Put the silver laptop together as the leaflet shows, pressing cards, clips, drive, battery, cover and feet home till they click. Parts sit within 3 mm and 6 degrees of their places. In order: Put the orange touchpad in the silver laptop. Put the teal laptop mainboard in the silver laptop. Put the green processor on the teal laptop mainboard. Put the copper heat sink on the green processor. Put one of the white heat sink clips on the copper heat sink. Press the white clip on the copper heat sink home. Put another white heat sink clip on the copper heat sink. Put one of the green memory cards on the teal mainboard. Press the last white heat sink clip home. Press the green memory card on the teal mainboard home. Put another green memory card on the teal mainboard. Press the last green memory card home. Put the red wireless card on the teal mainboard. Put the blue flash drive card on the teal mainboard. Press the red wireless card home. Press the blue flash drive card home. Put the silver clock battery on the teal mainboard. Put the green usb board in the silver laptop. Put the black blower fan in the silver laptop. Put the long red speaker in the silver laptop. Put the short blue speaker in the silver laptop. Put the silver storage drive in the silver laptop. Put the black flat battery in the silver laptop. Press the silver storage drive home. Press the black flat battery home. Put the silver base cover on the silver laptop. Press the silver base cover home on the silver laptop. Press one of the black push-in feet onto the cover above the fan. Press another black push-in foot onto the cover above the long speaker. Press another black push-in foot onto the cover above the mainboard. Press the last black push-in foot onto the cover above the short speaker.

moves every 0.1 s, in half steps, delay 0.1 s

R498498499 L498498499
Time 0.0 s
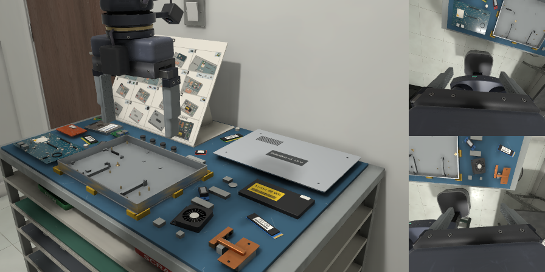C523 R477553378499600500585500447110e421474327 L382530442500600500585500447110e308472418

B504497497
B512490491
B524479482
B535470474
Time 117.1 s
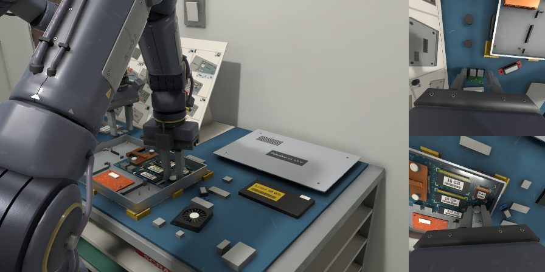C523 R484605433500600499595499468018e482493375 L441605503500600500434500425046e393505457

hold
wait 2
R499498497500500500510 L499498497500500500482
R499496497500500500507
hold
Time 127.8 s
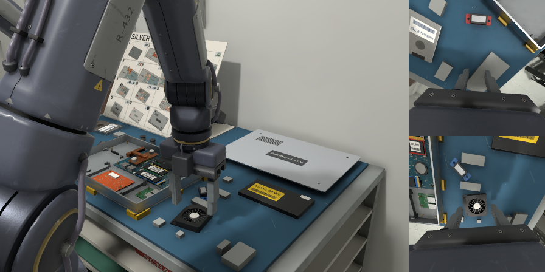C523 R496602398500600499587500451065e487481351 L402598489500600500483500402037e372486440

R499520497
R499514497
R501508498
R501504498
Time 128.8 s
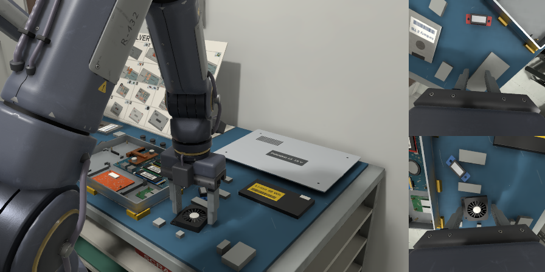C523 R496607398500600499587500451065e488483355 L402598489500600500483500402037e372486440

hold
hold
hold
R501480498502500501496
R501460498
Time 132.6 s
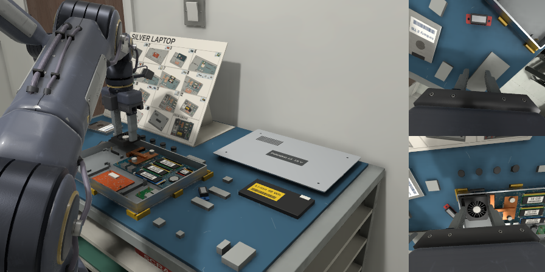C523 R450599477500600499575500433051e456521401 L402598489500600500483500402037e372486440

R499522496
R499518497
R501510498
hold
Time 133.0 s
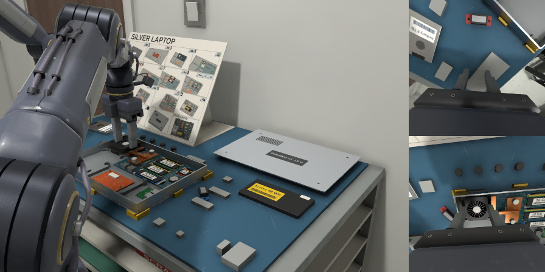C523 R450603476500600499574500433051e456523401 L402598489500600500483500402037e372486440

hold
hold
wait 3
R499498496
hold
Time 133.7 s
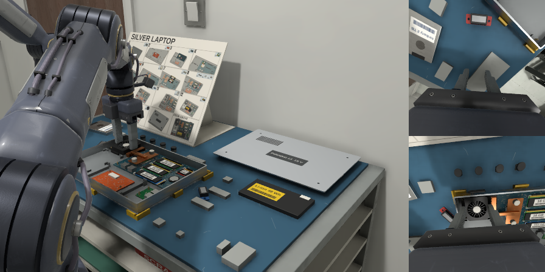C523 R450604476500600499574500433051e456523401 L402598489500600500483500402037e372486440

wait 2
R499496497500500500510
R499496497500500500505
hold
R501498496
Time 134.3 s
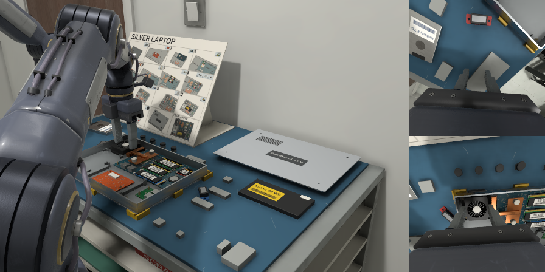C523 R449604476500600499574500433051e456523401 L402598489500600500483500402037e372486440

hold
hold
hold
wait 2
R501482498 L514494496500500500504
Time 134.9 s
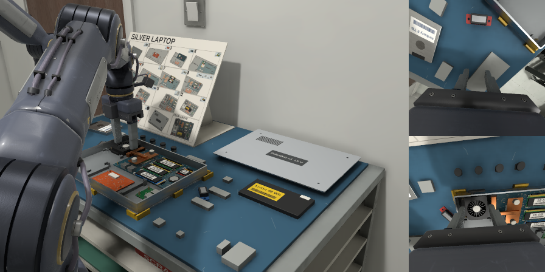C523 R449604476500600499574500433056e456523401 L402598489500600500483500402037e372486440

R502464494 L531490493
R515452479502506501500 L562488488
R533454460500514500500 L588490486
R560466437500522500500 L605496485
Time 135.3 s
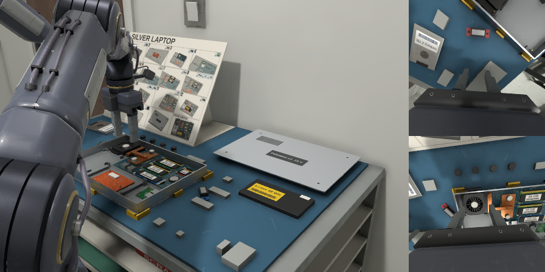C523 R451597474500600500572500431056e457518399 L411596488500600500483500402041e375486440

R576486419500528500486 L601506485
R586496405500532500500 L578510487
R587500403500534500500 L545510491
R592500401500534500500 L520506496
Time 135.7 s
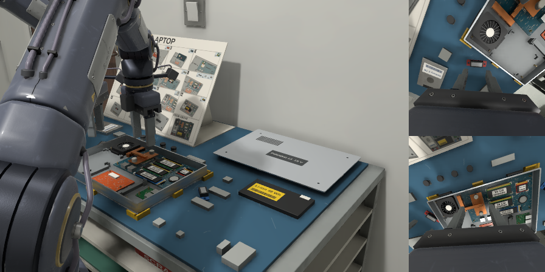C523 R467594458500600500557500418056e466502389 L429598486499600500483499402041e385488443

R589502402500534500500
R589506402498534499500
R589512404498534499500
R586516407500532500500
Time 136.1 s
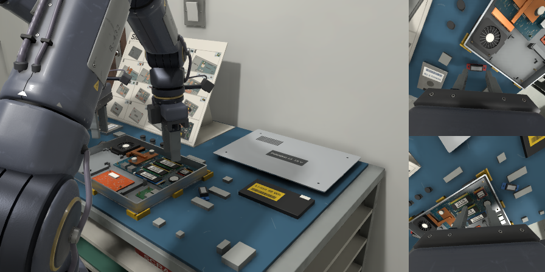C523 R485595438500600500535500406042e475491376 L431599485500600500483500402041e387489444

R577516415500528500500
R558512434500522500500
R538508459498514499500
R516502482
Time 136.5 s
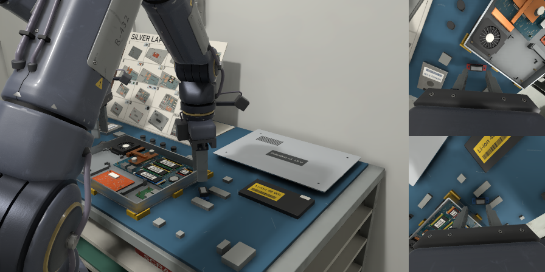C523 R499598423500600500518501402042e481486367 L431599485500600500483500402041e387489444

R504500493
hold
hold
hold
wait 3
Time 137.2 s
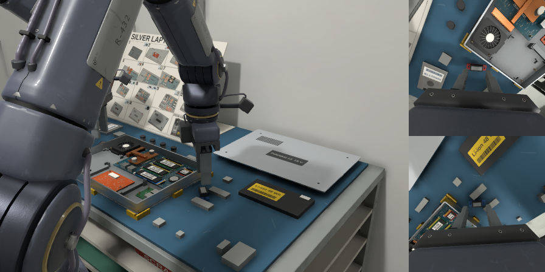C523 R501598421500600500516500401042e482486366 L431599485500600500483500402041e387489444

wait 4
L501506498
L501514498
R500500500 L499522497
L499524497
L499522497
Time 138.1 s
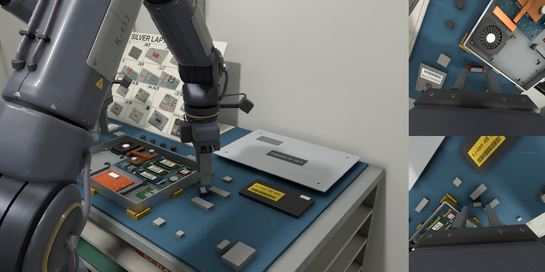C523 R501598421500600500516500401042e482486366 L431601485500600500482500402041e388490445

L501520498
L501514498
L501508498502500501500
hold
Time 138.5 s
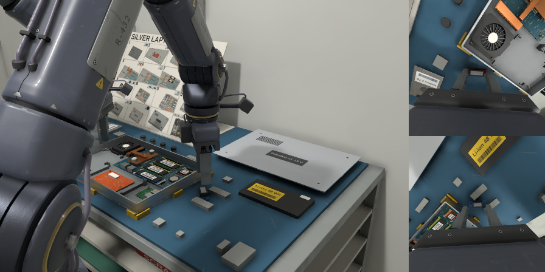C523 R501599422500600500516500401042e482486367 L431605485500600500483500402041e389492447

hold
L499498497
R499498497
hold
hold
L499498497500500500491
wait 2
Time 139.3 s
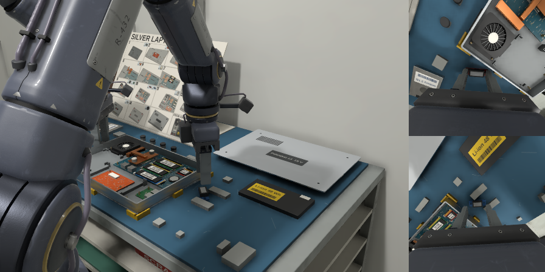C523 R500598421500600500516500401042e482486367 L431606485500600500483500402041e390492447

hold
hold
hold
L501498498500500500496
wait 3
R499500496502502501500 L499484497
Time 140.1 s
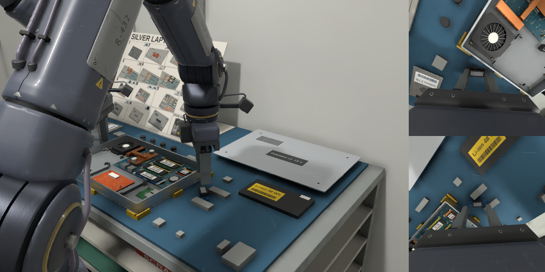C523 R501598421500600500516500401042e482486367 L431606485499600500483500402035e390492447

R497502495 L499464497
L499442491500496500500
L497432482500486500500
L492444453500464500500
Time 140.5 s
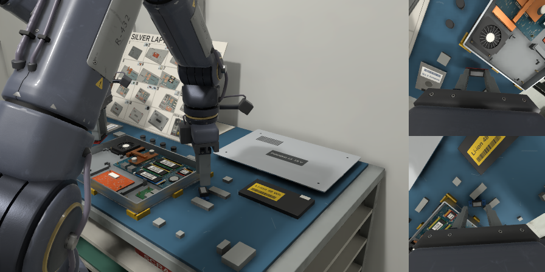C523 R500599421500600500515500401042e482486366 L430598485500600500485500401035e387489444

L484470424500442500500
L477488399500424500500
L473498387500414500500
L473512387500412500500
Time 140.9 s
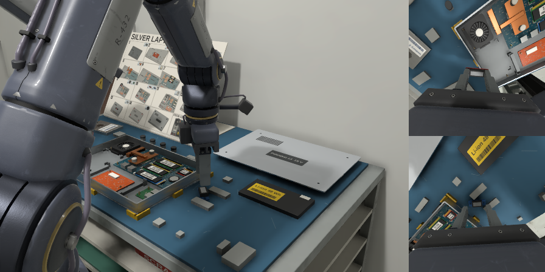C523 R500599421500600500515500401042e482486366 L427592471500600500521501402035e383481433

L475522392499416502500
L483524421497438501500
L490518453498462499500
L495510477500482500500
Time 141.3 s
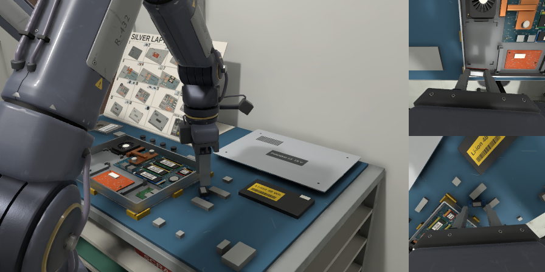C523 R500599421500600500515500401042e482486366 L423596451499600500569501427035e382476425

L497502491500494500500
hold
hold
hold
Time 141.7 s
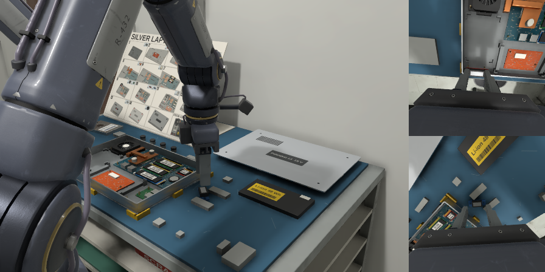C523 R500599421500600500515500401042e482486366 L422598448499600500575500433035e382476424

hold
L500500500
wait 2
L498498499
hold
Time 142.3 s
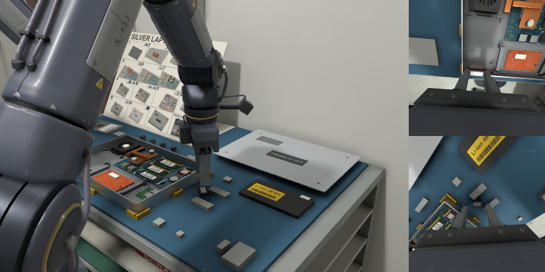C523 R500599421500600500515500401042e482486366 L422598449499600500574500433035e382476424

hold
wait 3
R499506497 L501506498
R499516497 L501512498503500499500
R501522498498500499500 L501518498
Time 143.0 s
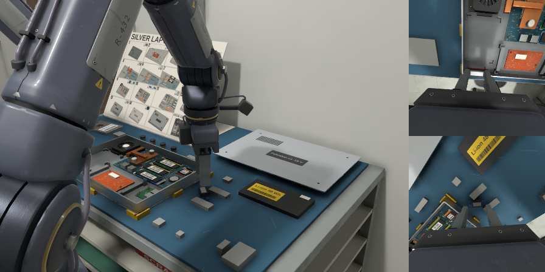C523 R500600421500600500515500401042e482486367 L422599449499600500574500433035e382476425

R501524498 L501518498503500499500
R501522498 L498518499
R499520497 L499516497
R499516497 L499512497
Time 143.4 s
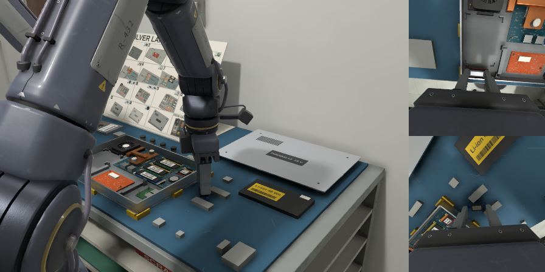C523 R500605421500600499515499401042e483489369 L422602449500600501575501433035e385477426

R499508497 L501506498
R499502497
hold
hold
R501498498500500500482 L499498497500500500510
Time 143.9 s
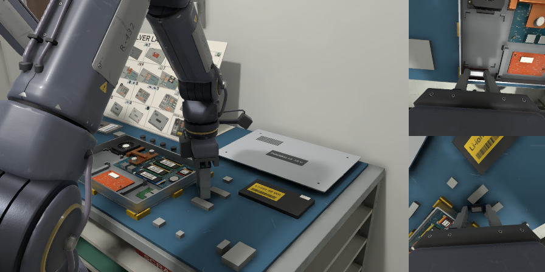C523 R500607421500600499515499401042e483490371 L422604449500600501574501433035e387478427

L499498497500500500505
hold
hold
hold
hold
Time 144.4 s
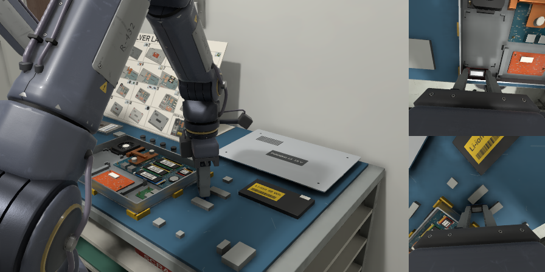C523 R500607421500600499515499401027e483490371 L422604449500600501574501433040e387478427

R499500497500500500496
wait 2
R501484498 L500482500
R499468497 L499466502
R494444498503498499500 L501452517501498498500
R485434495501492498500 L500452540500496500500
R462444488500478500500 L500466575500494500500
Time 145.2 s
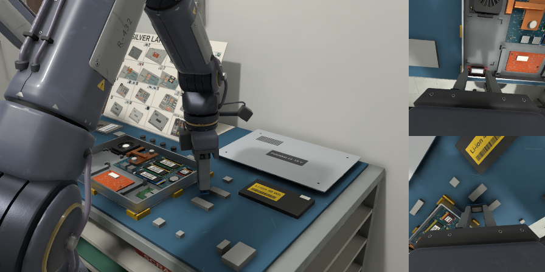C523 R500602421500600499515499401027e482487367 L422599449500600501574500433040e382476425

R433466479498462499500 L501486603500494500540
R406488471498448499500 L500498620500494500540
R389498467500438500500 L501500626500494500540
R389512465499438502500 L499500623500492500540
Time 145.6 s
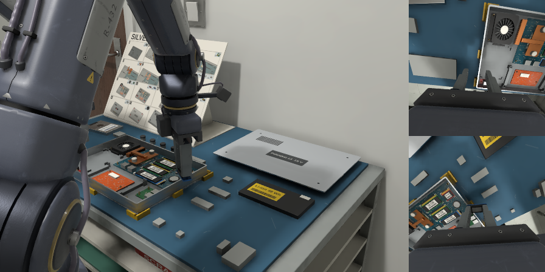C523 R488593417501600499539499408027e477481360 L422594470500600501577500437040e383479430

R395522467499442502500 L501502626500492500540
R426524477497460501500 L504506623500492500540
R455518484500474500500 L503512625502492501540
R482510492 L501514618502494501500
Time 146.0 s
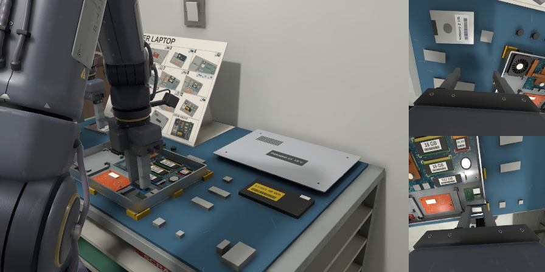C523 R467597412501600499571499430027e472479360 L423595496500600499581499441083e389488443

R494504494500496500500 L501516609502494501500
L500512580
L502508549502496501500
L502500520
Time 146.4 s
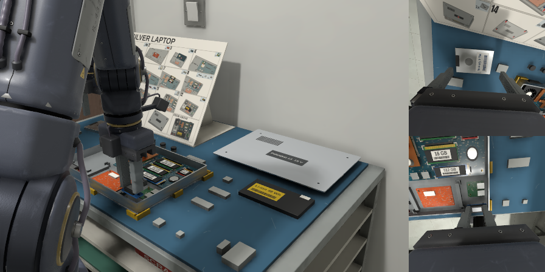C523 R465598411501600499575499434027e471479361 L423598518500600499583500444110e394502455

hold
R501498498
hold
hold
hold
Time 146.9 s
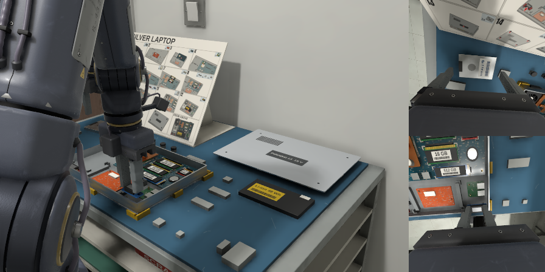C523 R465598411501600499575499434027e471479361 L423599521500600500584500445110e395504456

hold
L501496496
hold
hold
L499498497
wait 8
R499506497 L501506498
R497512497503502499500 L501516498
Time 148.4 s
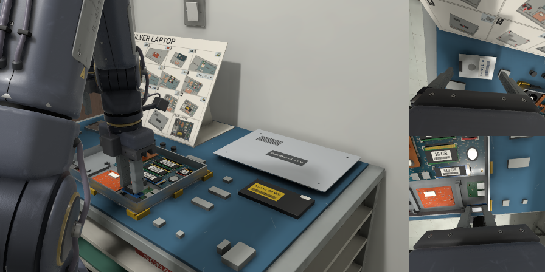C523 R465598411501600499575499434027e471479361 L423599521500600500584500445110e395504456

R497518495 L501522498
R499518496503502499500 L501524498
R501520496 L501522498
R501516498 L499520497
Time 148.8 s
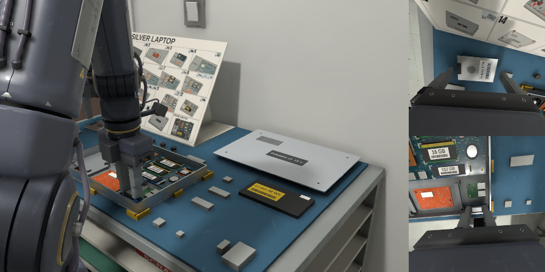C523 R464601411502600500574499433027e470480363 L423603521500600500584500445110e396506458

R499512497 L499516497
R499506497 L501508498
L501502496
hold
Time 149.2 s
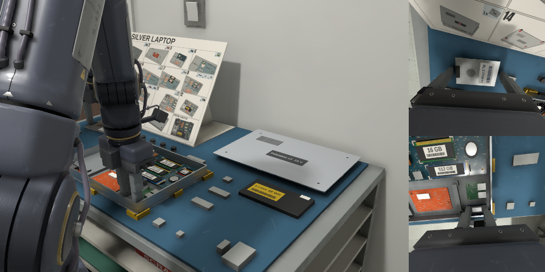C523 R464604411502600500574499433027e470481365 L423607521500600500584500445110e396508459

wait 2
R501498498500500500510 L499498497500500500486
R501498498500500500505
hold
L501496498
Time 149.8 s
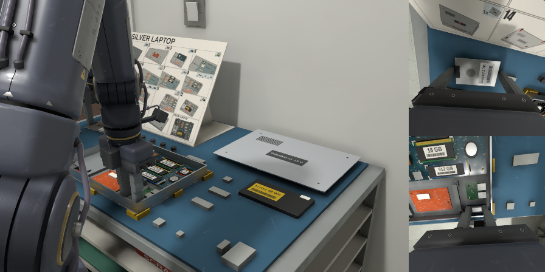C523 R464604411502600500574499433027e470482365 L423607521500600500584500445100e396508459

hold
hold
L501498498500500500495
R501498496
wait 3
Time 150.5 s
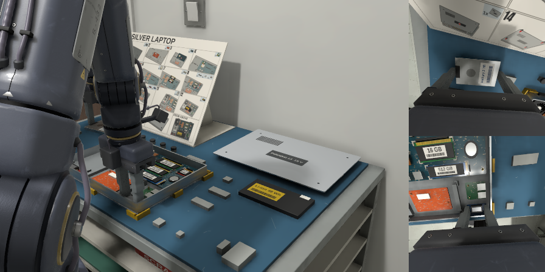C523 R464604411502600500574499433032e470481365 L423607521499600500584500445099e396508459

R499482497 L499480496
R503466499502498501500 L499462496
R519450500502486501500 L501438490501506498500
R544450499500472500500 L504430480500514500500
R579466502498452499500 L510442453500538500500
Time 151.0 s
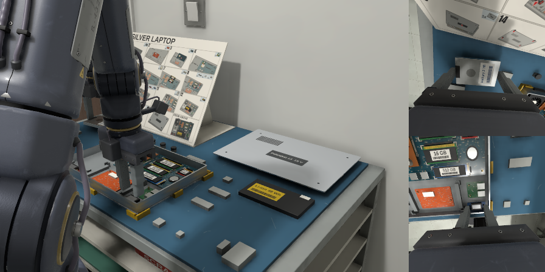C523 R465600411501600501575500434032e471479360 L423602521500600500584500445099e395505457

R608486504498436499540 L516468421500562500500
R626498506498424499540 L520488397500580500500
R628500506501420498540 L521494387500590500500
R630500507501418498540 L520498383500594500500
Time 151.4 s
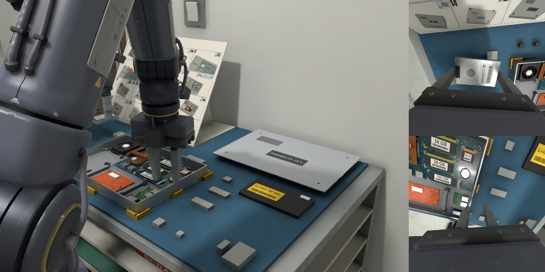C523 R486594412501600500596499472032e485481355 L426593507500600500556500417099e390494449

R630502507500418500540 L520500381500594500500
R628508506498420499540 L522504383500592500500
R630514505498420499540 L522510383500594500500
R622516505499424497540 L520516389500590500500
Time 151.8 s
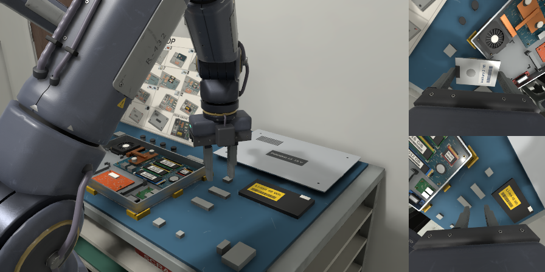C523 R509594413500600501598500521033e500488352 L430593486500600501500501400099e385486441

R613518506501428498531 L518520397498582499500
R584514505500446500500 L514516423498562499500
R551508503500466500500 L507510452500538500500
R520502502501484498500 L502504480500516500500
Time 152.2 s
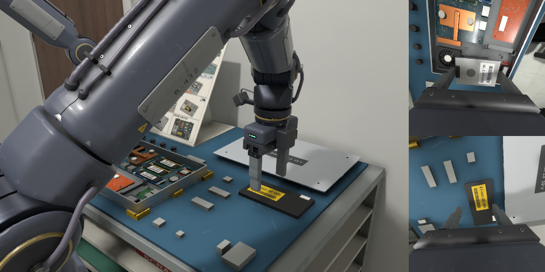C523 R535598415499600500572501569073e512499352 L434597463501600500439501421099e383484437

L499500491
L498498499500500500500
L498498499
hold
hold
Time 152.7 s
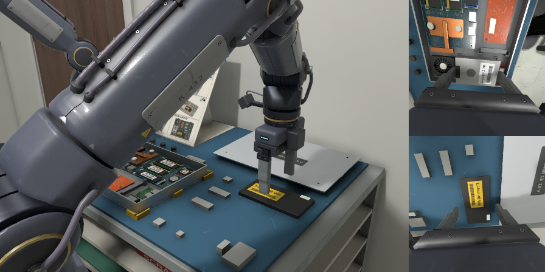C523 R538599415500600500567500574086e513500352 L434598460500600500433501426099e384483437

hold
hold
L498500499
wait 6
R499508497 L499504502
R498516499 L499512502499500502500
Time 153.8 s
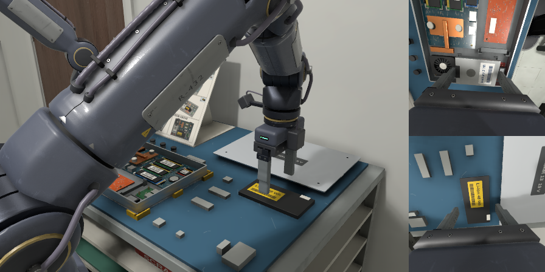C523 R538599415500600500567500574086e513500352 L434598460500600500433501425099e384483437

R498524499 L497518501
R500526500 L499518497
R499526497 L499512497
R499522497 L499508497
